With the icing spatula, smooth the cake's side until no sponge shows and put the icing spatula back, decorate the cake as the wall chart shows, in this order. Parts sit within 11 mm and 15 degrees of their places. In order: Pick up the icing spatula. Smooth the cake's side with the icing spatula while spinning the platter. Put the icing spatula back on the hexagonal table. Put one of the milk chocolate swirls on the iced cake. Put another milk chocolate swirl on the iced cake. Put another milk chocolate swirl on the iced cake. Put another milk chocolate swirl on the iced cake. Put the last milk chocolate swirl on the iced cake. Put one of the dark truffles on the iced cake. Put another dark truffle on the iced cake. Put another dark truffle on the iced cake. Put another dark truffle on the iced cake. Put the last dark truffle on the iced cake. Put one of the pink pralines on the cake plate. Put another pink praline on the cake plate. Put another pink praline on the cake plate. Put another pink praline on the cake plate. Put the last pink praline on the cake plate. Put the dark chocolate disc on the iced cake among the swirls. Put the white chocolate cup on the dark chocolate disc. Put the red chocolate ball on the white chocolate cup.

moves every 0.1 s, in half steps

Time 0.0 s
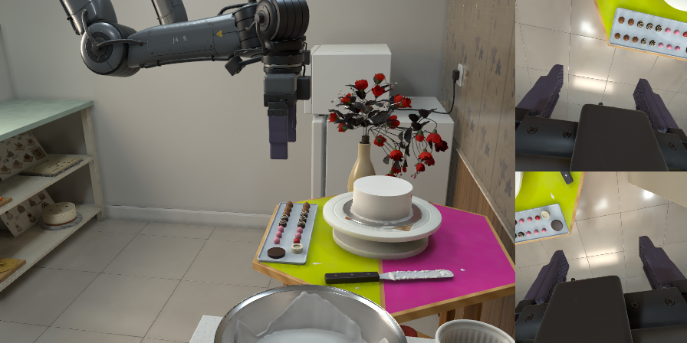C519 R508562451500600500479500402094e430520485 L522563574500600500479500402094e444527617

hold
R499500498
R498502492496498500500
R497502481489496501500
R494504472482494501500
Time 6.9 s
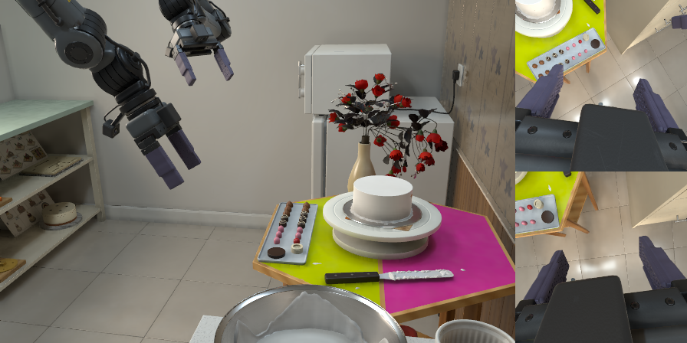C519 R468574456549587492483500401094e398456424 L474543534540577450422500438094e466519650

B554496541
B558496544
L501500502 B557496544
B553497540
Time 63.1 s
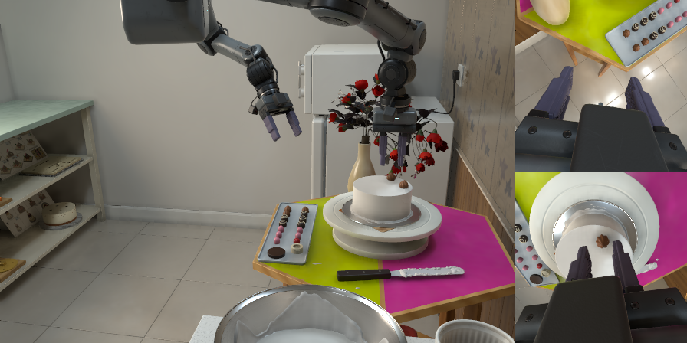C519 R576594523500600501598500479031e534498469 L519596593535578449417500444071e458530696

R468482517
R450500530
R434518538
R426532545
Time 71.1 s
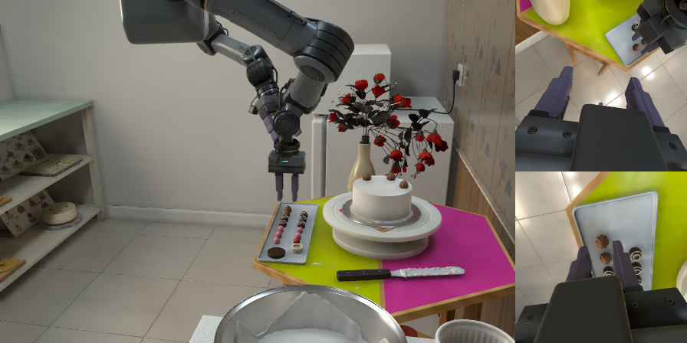C519 R516629554500600499598500479030e530525491 L519596593535578449417500444071e458530696

hold
hold
R500504500500500500497
R500524500
R500544500502498499500
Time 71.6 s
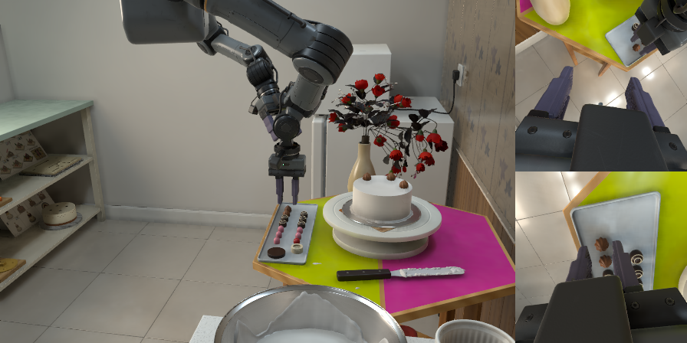C519 R516633554500600499598500479030e530526491 L519596593535578449417500444071e458530696

R501534502
R500514500
R502504499500500500497
hold
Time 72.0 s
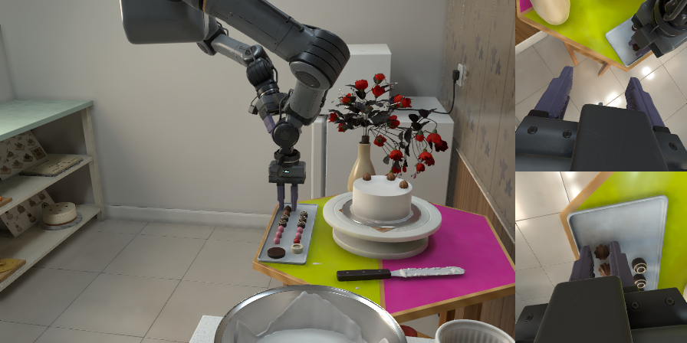C519 R516636554500600500598500479024e528529491 L519596593535578449417500444071e458530696

R500500500500500500497
hold
R500500500500500500497
hold
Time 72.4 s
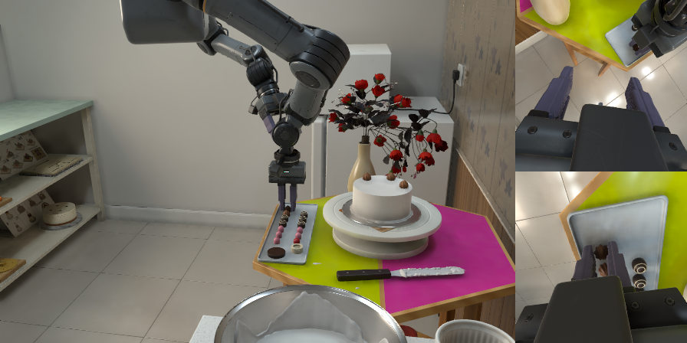C519 R516636554500600500598500479019e528529491 L519596593535578449417500444071e458530696

R500500500500500500497
R500496500
R500476500500500500497
R504452498e516474491
R513438486e521460480
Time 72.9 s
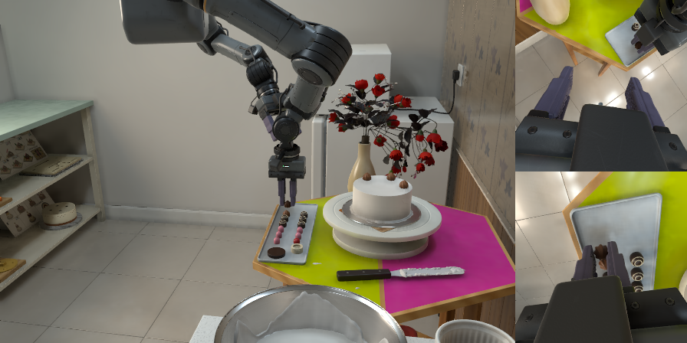C519 R516631554500600500598500479018e530526490 L519596593535578449417500444071e458530696

R526432472
R543430454
R555432442
R561434437
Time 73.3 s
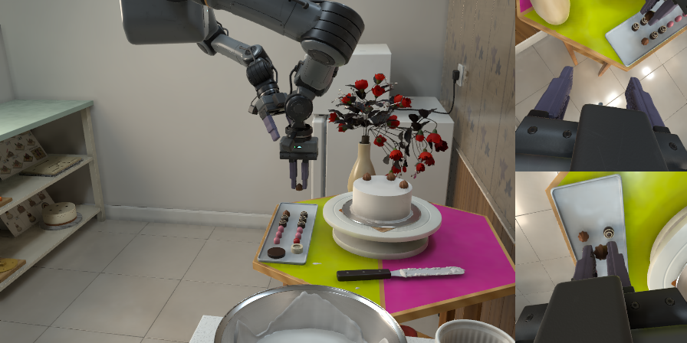C519 R525616545501600500598499479018e533514479 L519596593535578449417500444071e458530696

R562438434
R564442433
R565446430e488442440
R566448430
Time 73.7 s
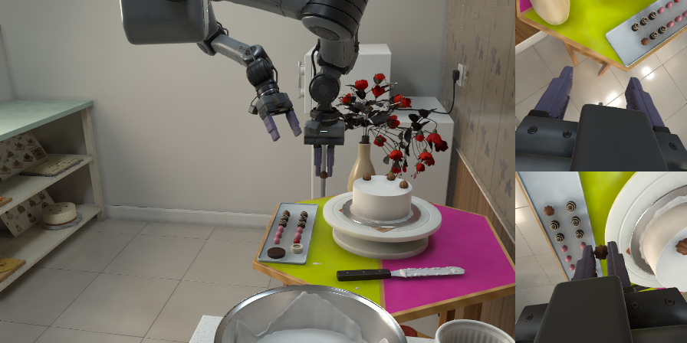C519 R539602530500600500598500479018e531502464 L519596593535578449417500444071e458530696

R567450431
R564458433
R559470436
R547496452
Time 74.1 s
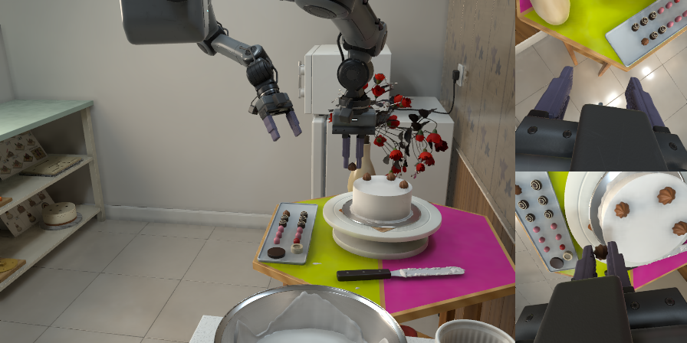C519 R553593515500600500598500480018e526494454 L519596593535578449417500444071e458530696

R531520469
R513540486
R504546495
R500536500
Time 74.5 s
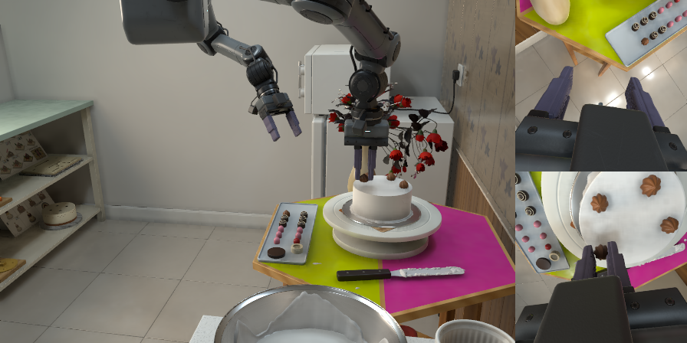C519 R558600511500600500598500479018e526497454 L519596593535578449417500444071e458530696

R500520500
hold
R500502500
hold
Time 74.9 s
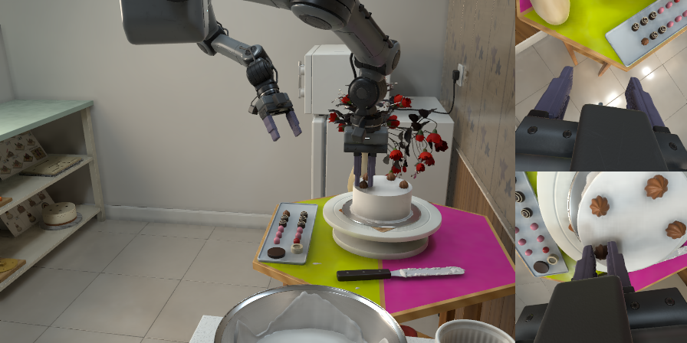C519 R558603511500600500598500479018e526498455 L519596593535578449417500444071e458530696

hold
R500500500500500500512
hold
hold
hold
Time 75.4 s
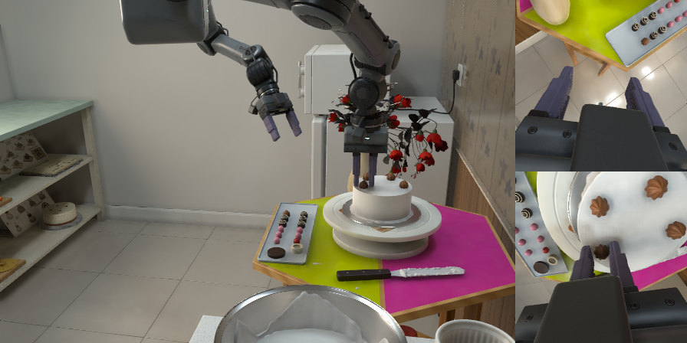C519 R558603511500600500598500479030e526498455 L519596593535578449417500444071e458530696

hold
hold
R500494500
R500470500e503476496
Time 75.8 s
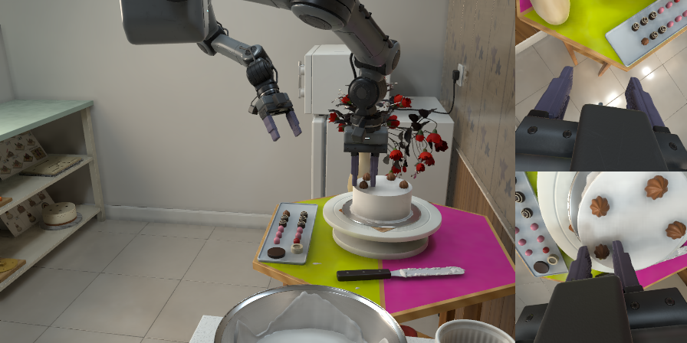C519 R558602511500600500598500479030e526498454 L519596593535578449417500444071e458530696

R498446501e500468491
R492450507e497476490
R481470515
R465494528
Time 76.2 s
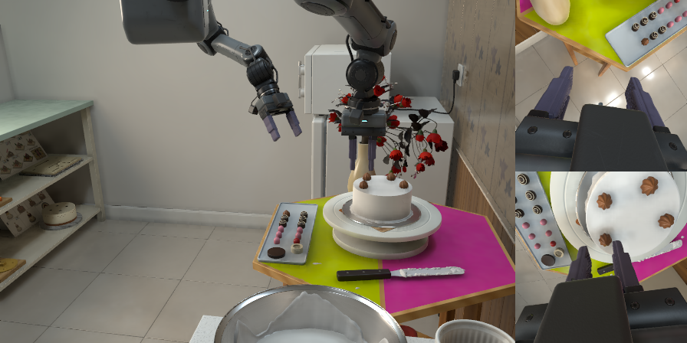C519 R556593512501600500598499479030e526493453 L519596593535578449417500444071e458530696

R451512540
R439530551
R435540556
R433546557
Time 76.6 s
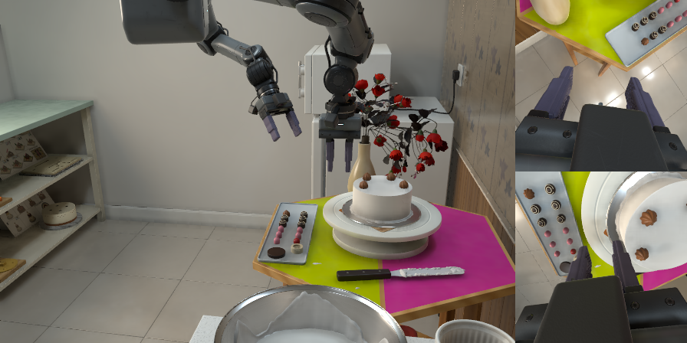C519 R543598523500600500598500479030e528499458 L519596593535579449417500444071e458530696

R432548555
R434550554e515542549
R436552553e513544552
R439556551e506550553
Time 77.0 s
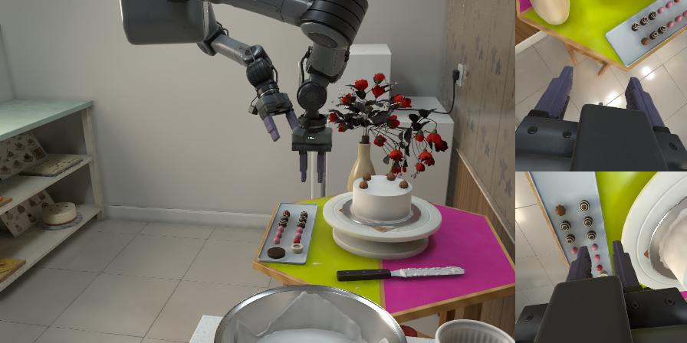C519 R528610535500600500598500480030e531508469 L519596593535579449417500444071e458531696

R441560551e501554552
R447562545e496554550
R455562538e492550543
R470554525
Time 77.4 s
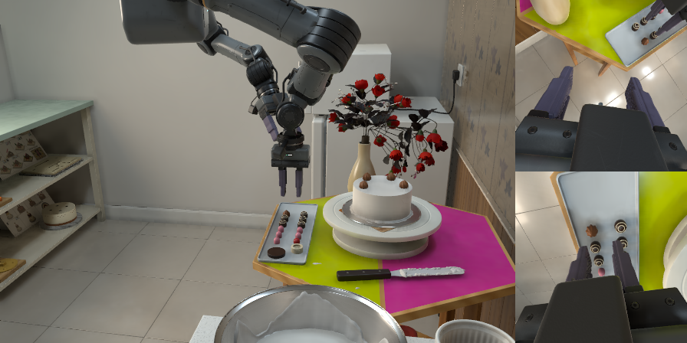C519 R517623545500600500598500479030e531520480 L519596593535579449417500444071e458530696

R484544513
R495524503
hold
hold
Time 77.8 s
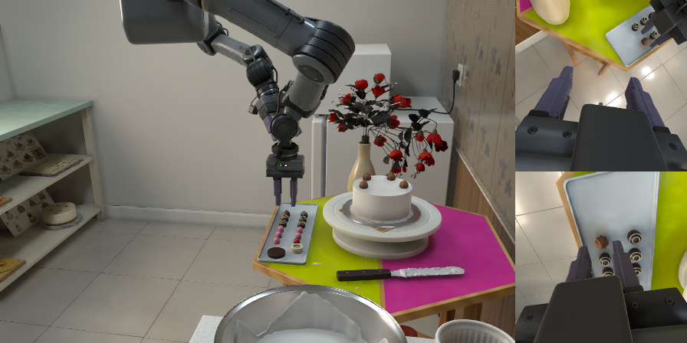C519 R514629547500600500598500479030e529524483 L519596593535578449417500444071e458530696

hold
R500524500500502500497
R500544500
R498534501
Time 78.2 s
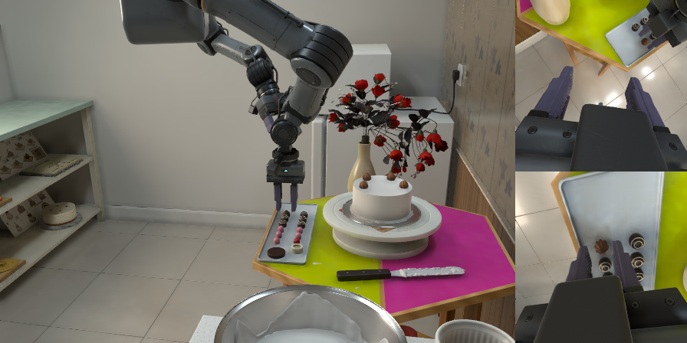C519 R514634547500600500598500479030e528527483 L519596593535579449417500444071e458530696

R501514502
R502504499500500500497
hold
R500500500500500500497
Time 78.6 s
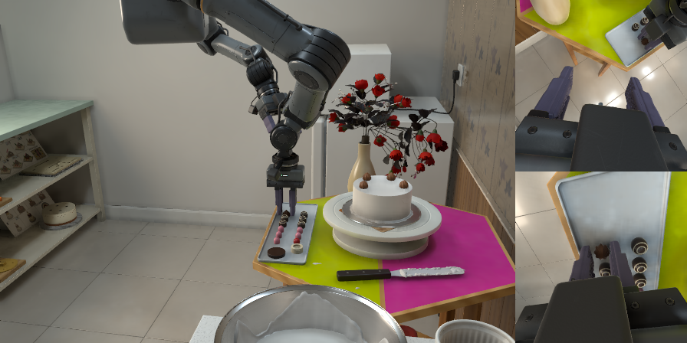C519 R514636547500600500598500479024e527528484 L519596593535578449417500444071e458530696

hold
R501500502500500500497
hold
R500500500500500500497
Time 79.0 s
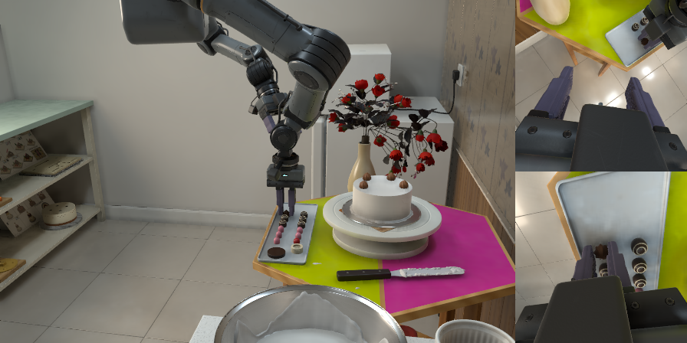C519 R515636547500600500598500479019e527528484 L519596593535578449417500444071e458530696

R500496500
R500476500500500500497
R504452498e515472490
R514438488e518460479
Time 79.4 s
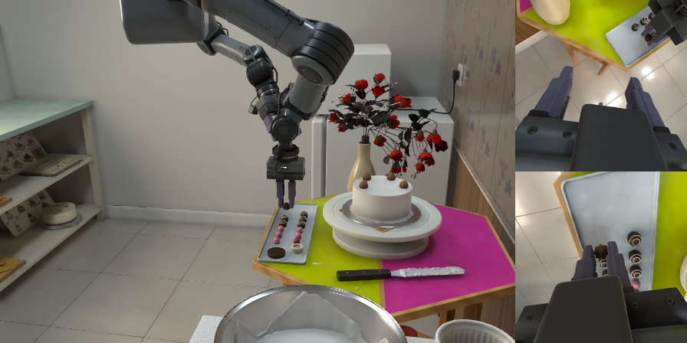C519 R515629546500600500598500479018e529525483 L519596594535578449417500444071e458530696

R528430476e516452466
R542428461e511446453
R555430451e506442444
R563434445e501438440
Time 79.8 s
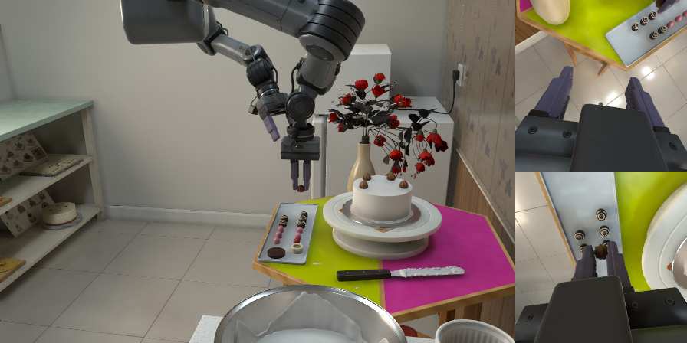C519 R525613537500600500598500479018e531513473 L519596593535578449417500444071e458530696

R566436446
R570440444
R570444441
R571450438
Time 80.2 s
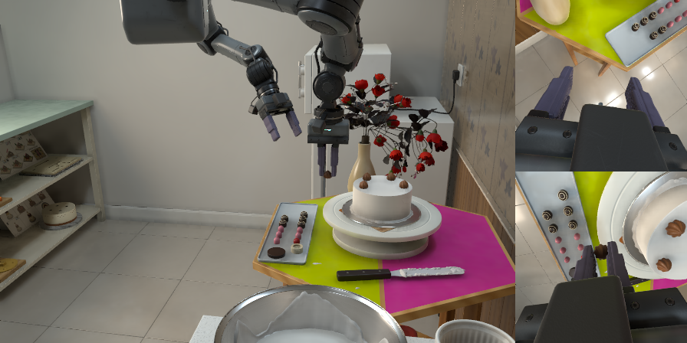C519 R541600524500600500598500479018e529501460 L519596593535578449417500444071e458530696

R574454439
R576460435
R578468434e489464476
R577480437
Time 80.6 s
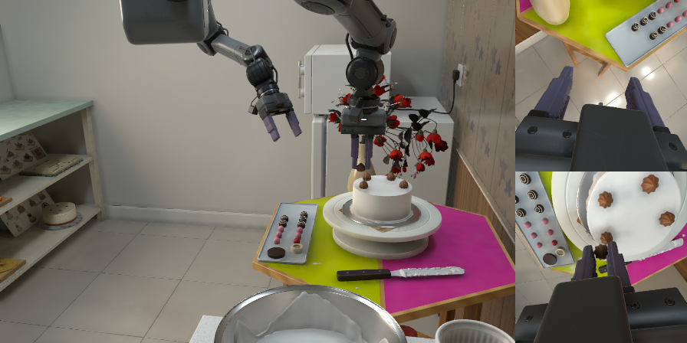C519 R558592510500600500598500479018e526493453 L519596593535578449417500444071e458530696

R571494443
R553514455
R532532471
R514544488
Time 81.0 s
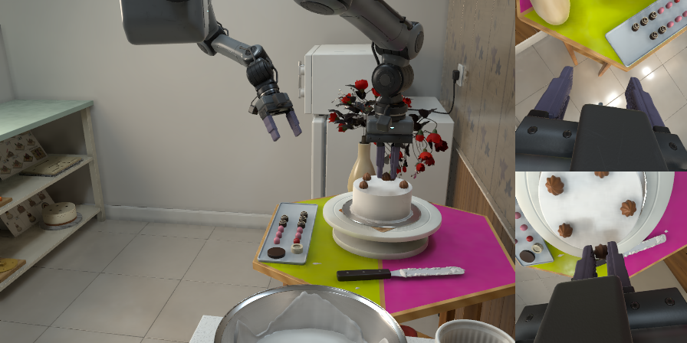C519 R568596502500600500598500479018e525493452 L519596593535578449417500444071e458530696

R504546498
R500536500
R500520500
hold
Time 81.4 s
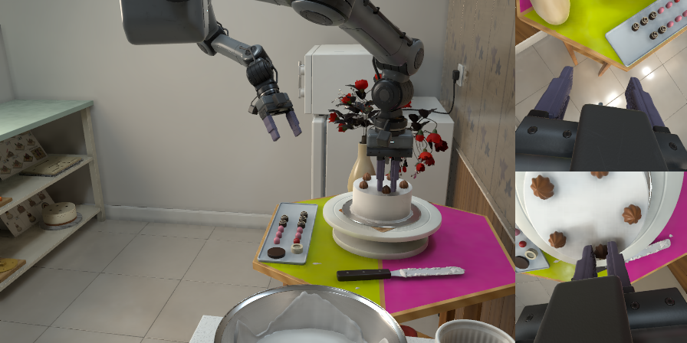C519 R568603502500600500598500479018e526497454 L519596593535578449417500444071e458530696

hold
hold
R500500500500500500511
hold
hold
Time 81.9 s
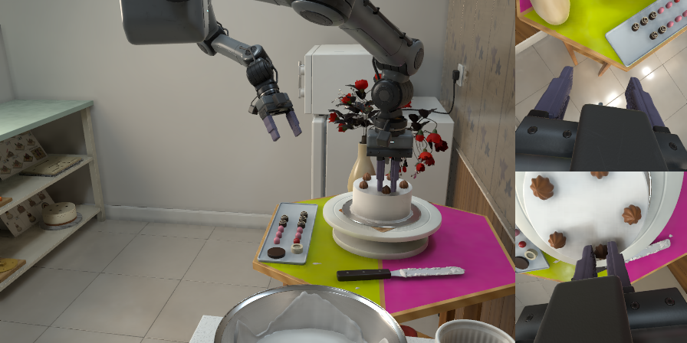C519 R568603502500600500598500479018e526497454 L519596593535578449417500444071e458530696

hold
hold
hold
hold
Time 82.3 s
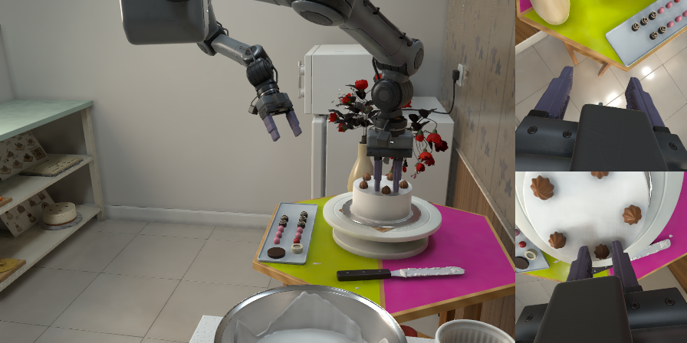C519 R568603502500600500598500479029e526497454 L519596593535578449417500444071e458530696

R500478500
R500450500
R494444506
R481456515
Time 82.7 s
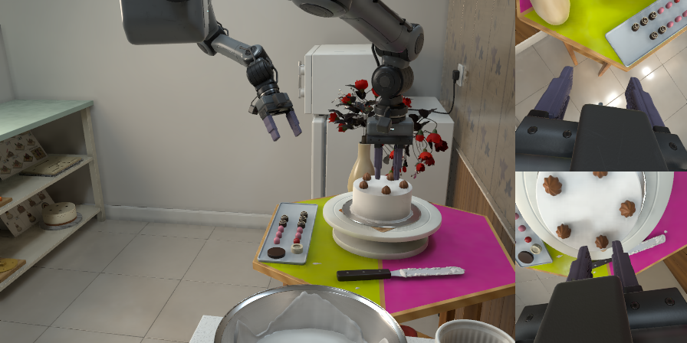C519 R568594502500600500598500479029e525493452 L519596593535578449417500444071e458530696

R462474535e503484501
R442490552
R432508562
R427524567
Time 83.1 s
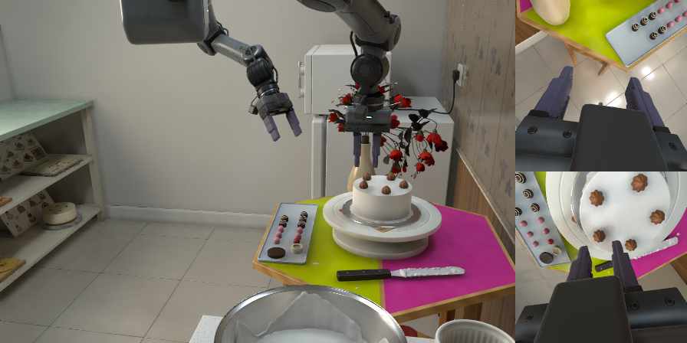C519 R556592512500600500598500479029e526492453 L519596593535578449417500444071e458530696

R432534567
R435544565
R439554563
R442562561
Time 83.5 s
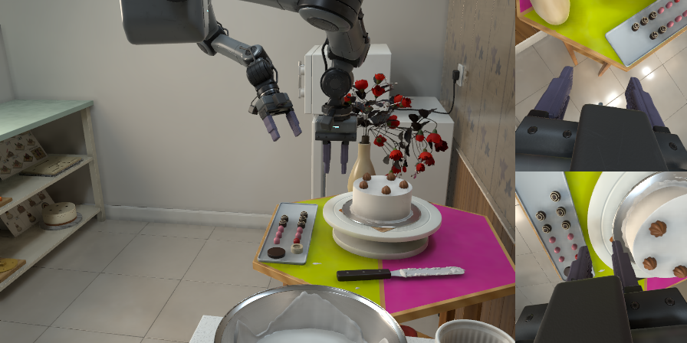C519 R542601527500600500598500479029e530501462 L519596593535579449417500444071e458530696

R445568558e514546551
R448570556
R456572549
R462576543
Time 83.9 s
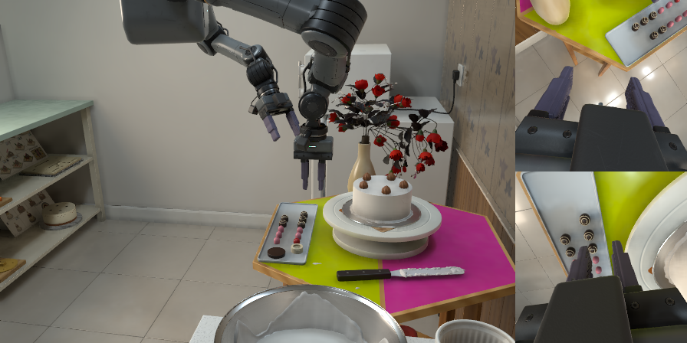C519 R530617539500600500598500479029e532513474 L519596593535579449417500444071e458530696

R471568530
R484554516
R494532506
R499512503
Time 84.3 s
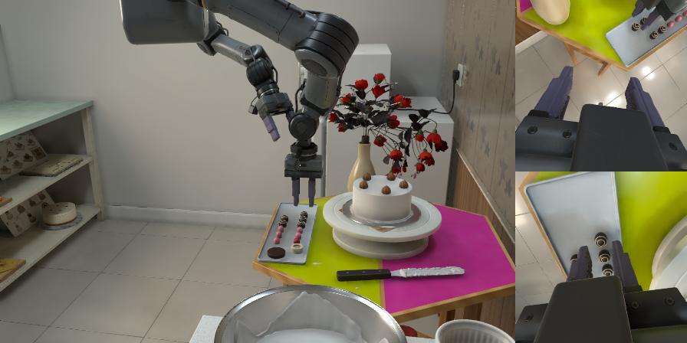C519 R526629544500600500598500479029e530521480 L519596593535579449417500444071e458530696

hold
hold
R500524500502500499497
R500544500
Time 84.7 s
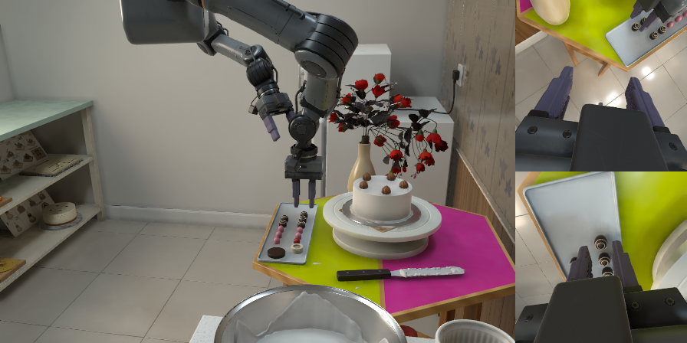C519 R526631544500600500598500479029e530522480 L519596593535578449417500444071e458530696

R498534501
R501514502e502502508
R502504499500500500497
hold
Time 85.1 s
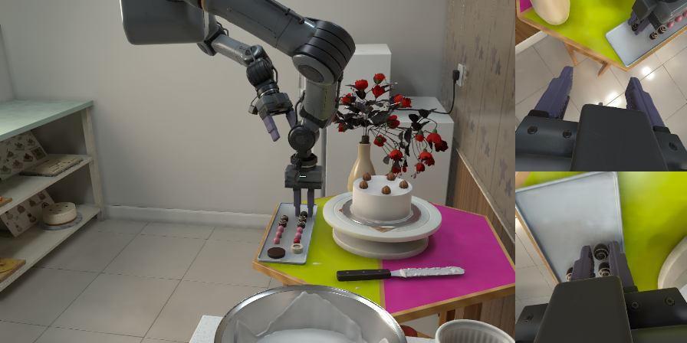C519 R526636544500600500598500479023e529524482 L519596593535578449417500444071e458530696

R500500500500500500497
hold
R500500500500500500497
hold
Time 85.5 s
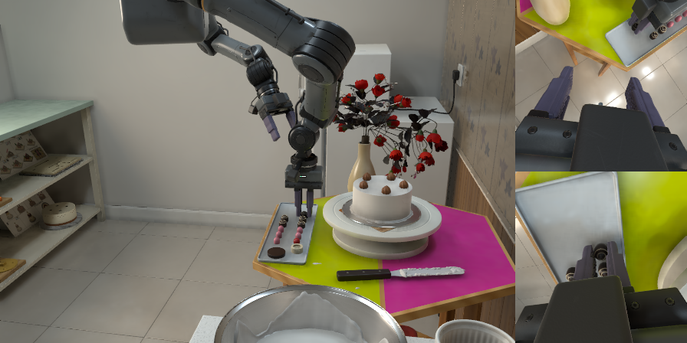C519 R526636544500600500598500479018e529524482 L519596593535578449417500444071e458530696

R500500500500500500497
R500496500
R500474500
R502452499500498500500
